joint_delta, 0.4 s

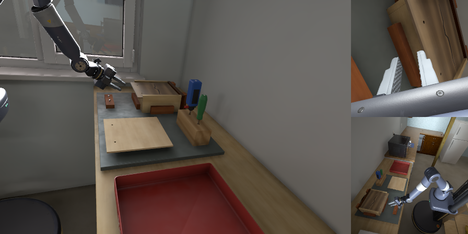R joints -27 52 97 21 -28 90, 611 239 107, 81 22 -54, 57 -7 82, 27. Torso joints 591. Base. Camera 502 -755 454, 36 82 -44, 93 -34 14

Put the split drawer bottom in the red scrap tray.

R515542518580275395500 B500500500
